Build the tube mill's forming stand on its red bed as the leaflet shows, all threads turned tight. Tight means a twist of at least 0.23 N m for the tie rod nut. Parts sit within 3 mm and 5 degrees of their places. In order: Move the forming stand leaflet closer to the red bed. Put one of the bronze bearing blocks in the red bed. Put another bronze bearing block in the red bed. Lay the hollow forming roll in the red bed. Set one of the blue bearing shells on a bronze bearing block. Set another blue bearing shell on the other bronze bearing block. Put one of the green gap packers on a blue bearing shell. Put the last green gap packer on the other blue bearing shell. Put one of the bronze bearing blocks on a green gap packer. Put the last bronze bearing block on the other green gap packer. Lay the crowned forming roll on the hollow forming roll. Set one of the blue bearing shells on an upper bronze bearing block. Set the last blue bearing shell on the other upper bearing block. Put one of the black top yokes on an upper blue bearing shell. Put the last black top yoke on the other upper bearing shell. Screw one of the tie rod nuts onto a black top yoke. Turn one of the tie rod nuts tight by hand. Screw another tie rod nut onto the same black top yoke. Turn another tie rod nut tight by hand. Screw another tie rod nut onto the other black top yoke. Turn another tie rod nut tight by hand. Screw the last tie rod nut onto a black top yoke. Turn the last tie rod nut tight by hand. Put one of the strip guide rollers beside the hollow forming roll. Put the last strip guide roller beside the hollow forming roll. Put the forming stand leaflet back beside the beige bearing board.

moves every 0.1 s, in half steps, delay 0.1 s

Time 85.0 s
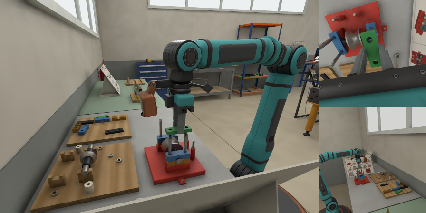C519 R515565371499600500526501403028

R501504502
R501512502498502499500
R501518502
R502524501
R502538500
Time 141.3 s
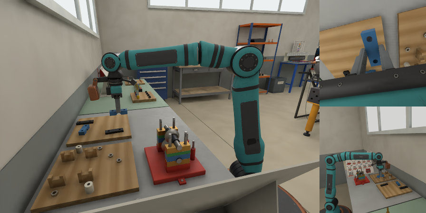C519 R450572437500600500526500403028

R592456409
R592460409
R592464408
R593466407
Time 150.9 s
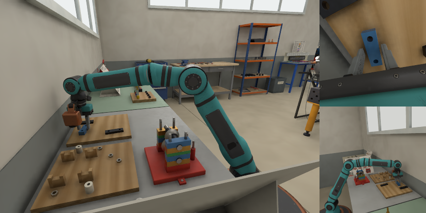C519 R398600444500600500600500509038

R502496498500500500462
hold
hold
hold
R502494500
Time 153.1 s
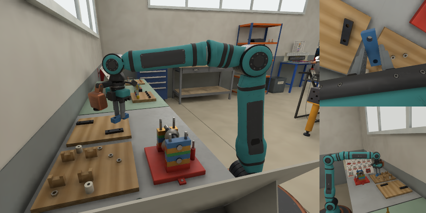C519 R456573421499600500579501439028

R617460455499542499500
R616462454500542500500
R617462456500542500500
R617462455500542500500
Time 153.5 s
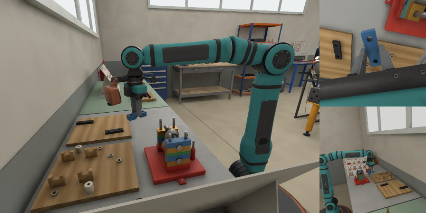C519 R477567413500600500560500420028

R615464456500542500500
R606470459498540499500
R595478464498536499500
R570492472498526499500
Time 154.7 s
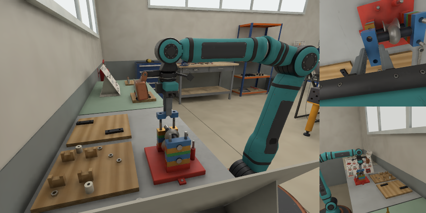C519 R507562401500600500526500403028

R502498501
R501498502
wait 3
R502504501
R502510499
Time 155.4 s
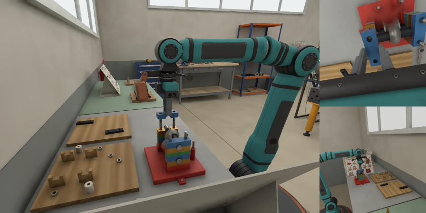C519 R507562402500600500526500403028

R502518499
R502524501
R502538501
R502548501
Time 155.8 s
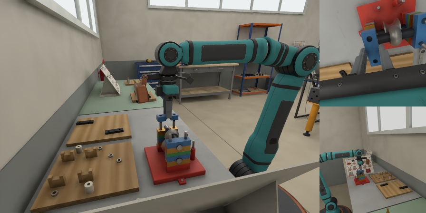C519 R507565401500600500526500403028

R504548501
R502538501
R502520501
R502506501
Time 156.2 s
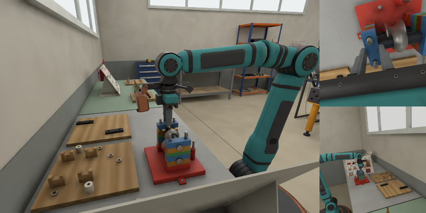C519 R507574402500600500526500403028

hold
hold
R502500501500500500510
hold
hold
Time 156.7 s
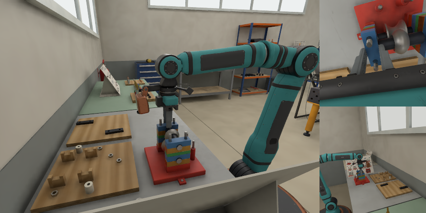C519 R507575402500600500526500403034

hold
R502484501
R502460501
R497440503
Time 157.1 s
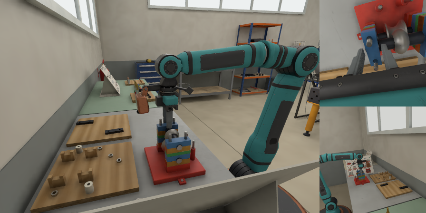C519 R507574402500600500526500403038

R487432509
R473444518
R455462527
R446482533
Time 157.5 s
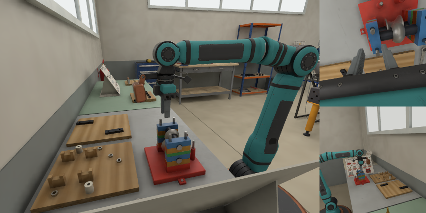C519 R504563403500600500526500403038

R444494533500498500500
R438504537
R421512547500498500500
R405522559500498500500
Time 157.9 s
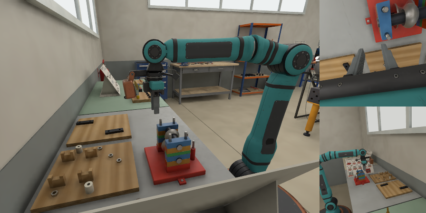C519 R493563410500600500527500404038

R395532564500496500500
R395540564
R397546562501496502500
R399552560
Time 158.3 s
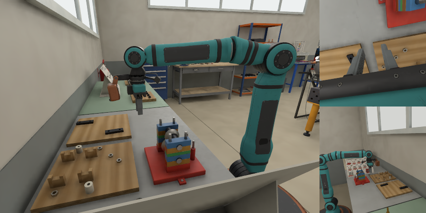C519 R474569421501600499528499404038

R401556560502496501500
R400560560
R403562558
R410564553499498502500
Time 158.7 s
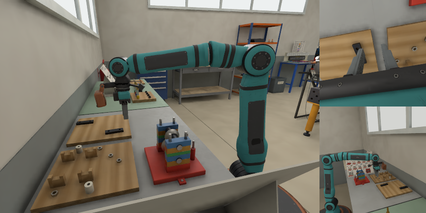C519 R456579431501600500530500405038

R420562548
R435558540501498503500
R453552527
R474538515502498501500
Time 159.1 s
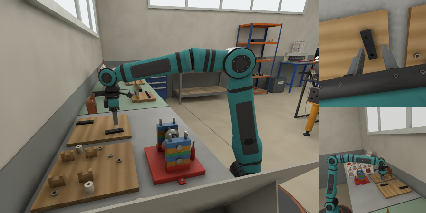C519 R441590440500600499531499405038

R490520505
R497506501
hold
hold
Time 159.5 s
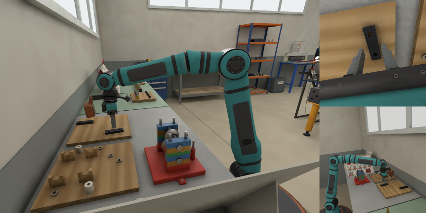C519 R439595441500600500532500405038

hold
hold
hold
R503496497
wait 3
R503518499
R503538499
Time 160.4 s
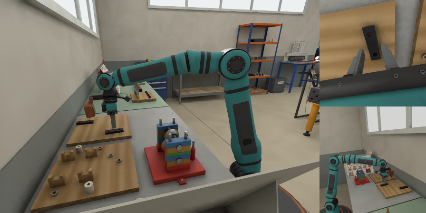C519 R439595441500600500532500405038

R503546499
R503538499
R503520499
hold
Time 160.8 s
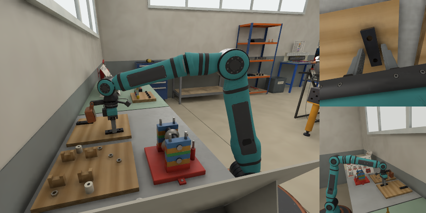C519 R439602441500600500532500405038

hold
hold
R503498499499500502462
hold
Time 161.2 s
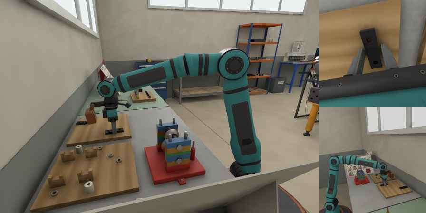C519 R439603441500600500532500405038

hold
hold
R503494499
R503476499500500500500
R506456496
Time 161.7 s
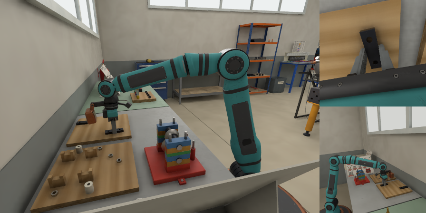C519 R439603441500600500532500405028

R517438480
R532430462
R550432439500502500500
R562436422
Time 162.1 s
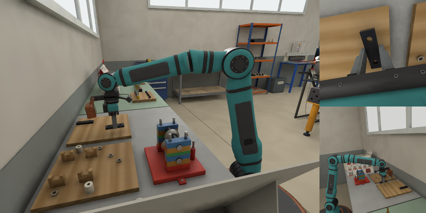C519 R442593437500600500532500405028

R571444412500502500500
R575446407500502500500
R575448405
R575448404498502499500
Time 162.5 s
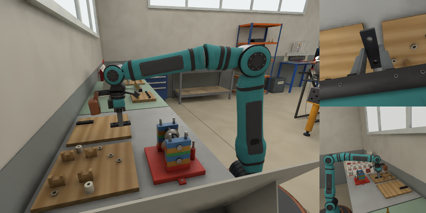C519 R454583422500600500531500405028

R576448407498504499500
R578448407
R577450407
R578450407500502500500
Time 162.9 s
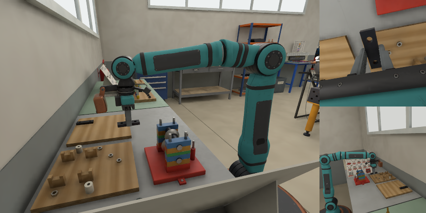C519 R468575405500600500529500404028

R581452410
R587454411
R591456416498502499500
R594460419
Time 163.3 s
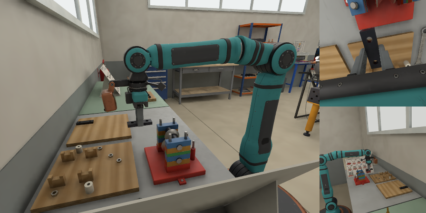C519 R482567389499600501528501404028

R600466427498504499500
R602470435
R592480453
R577488467
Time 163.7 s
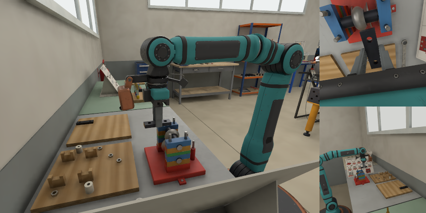C519 R499561376499600500526500404028

R566496479499502498500
R561502483
R551514487
R537522491
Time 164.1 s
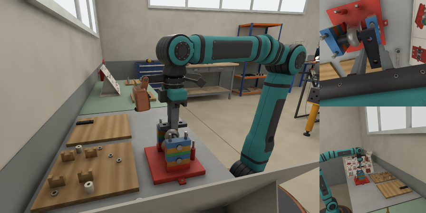C519 R511561372500600500526500403028

R522518495
R511508499
hold
hold
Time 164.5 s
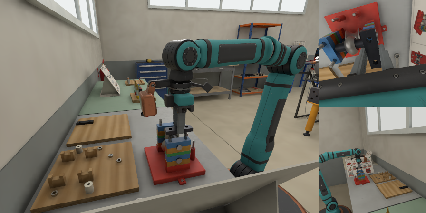C519 R515565371500600500526500403028

hold
hold
hold
R501498502
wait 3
R501504502
R501510502
R502514501
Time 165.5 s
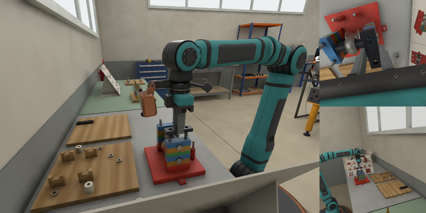C519 R515565371500600500526500403028

R502516501
R502518501
R502522501
R502522501
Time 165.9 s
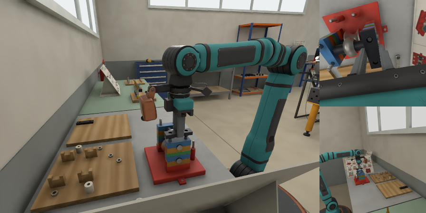C519 R515568372500600500526500403028

R502522501
R502514501
hold
hold
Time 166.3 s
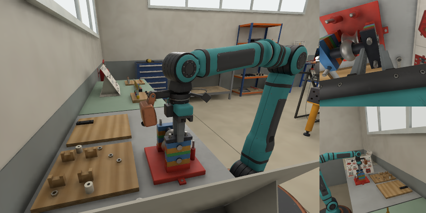C519 R515573371500600500526500403028

R501500502500500500511
hold
hold
R502498501
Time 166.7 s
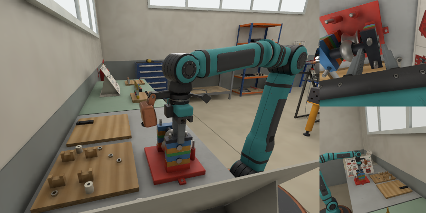C519 R515573372500600500526500403039

R502494501
R502474501
R499452502
R492438508
R481442518
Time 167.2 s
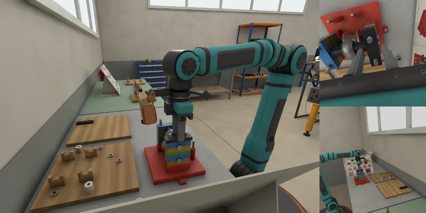C519 R514570372500600500526500403039

R473460526499500502500
R465482532
R448498546501500504500
R430508560501500504500
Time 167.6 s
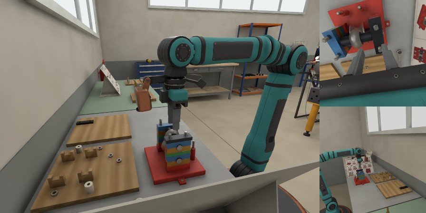C519 R510562375499600499526499403039

R415514573499500504500
R406516581498500506500
R403518584
R403522584500500506500
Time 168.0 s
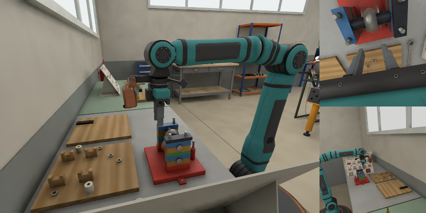C519 R496564387497600499526499403039

R403524584500500506500
R401524584500500506500
R401524584500500506500
R401524584500500506500
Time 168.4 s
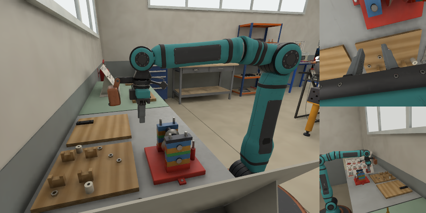C519 R478568402494600498526499403039

R403524584500500506500
R404524582500500506500
R402524582500500506500
R402524582500500506500
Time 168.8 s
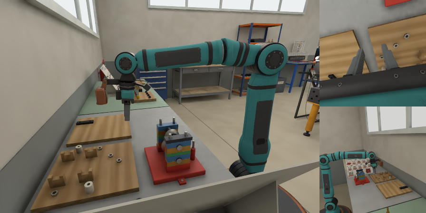C519 R461573416491600497526499403039

R402524582500500506500
R404524582498500506500
R404524582498500506500
R404524582500500506500
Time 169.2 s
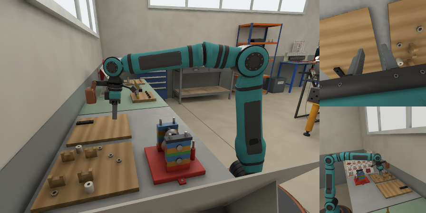C519 R443578431488599496526500403039

R402524582500500506500
R402524580500500506500
R402524580500500506500
R404524580500500506500
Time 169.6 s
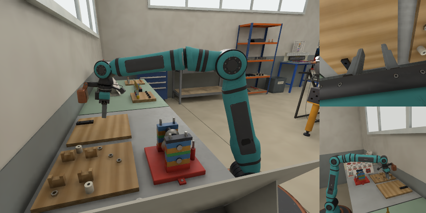C519 R425582446486599496526500403039

R404522580498500506500
R407522579498500506500
R413524572500500506500
R423528564500500506500
